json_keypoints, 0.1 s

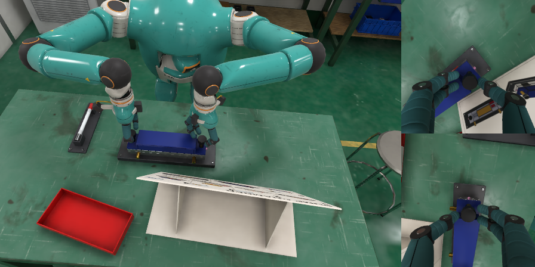R 513 -108 104, 0 -1 -100, -99 -14 0, 32, tips 0 -25 145, 12 24 146, -12 24 146. L 510 109 103, 0 0 -100, 68 73 0, 33, tips 0 26 146, 12 -24 147, -12 -24 147. Base. Camera 971 96 757, -59 1 -81, -6 100 6
{"right": {"points": [512.3, -107.7, 224.3, 538.2, -104.6, 104.3, 486.9, -112.1, 104.2], "thumb": [0.0, -24.8, 145.0], "index": [11.5, 24.2, 146.2], "middle": [-11.5, 24.1, 146.2]}, "left": {"points": [510.1, 108.6, 223.4, 528.0, 128.3, 103.4, 491.9, 89.8, 103.3], "thumb": [0.0, 25.7, 145.6], "index": [11.5, -24.1, 146.6], "middle": [-11.5, -24.2, 146.6]}, "base": [0.0, 0.0, 0.000]}

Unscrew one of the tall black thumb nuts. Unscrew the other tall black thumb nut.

{"right": {"points": [512.4, -108.0, 224.5, 537.7, -117.0, 104.6, 487.7, -99.9, 104.4], "thumb": [0.0, -25.5, 145.0], "index": [11.5, 24.6, 146.1], "middle": [-11.5, 24.4, 146.1]}, "left": {"points": [510.1, 108.9, 223.9, 535.0, 118.2, 104.0, 485.6, 100.6, 103.8], "index": [11.5, -23.8, 146.8], "middle": [-11.5, -24.0, 146.5]}, "base": [0.0, -0.2, 0.000]}
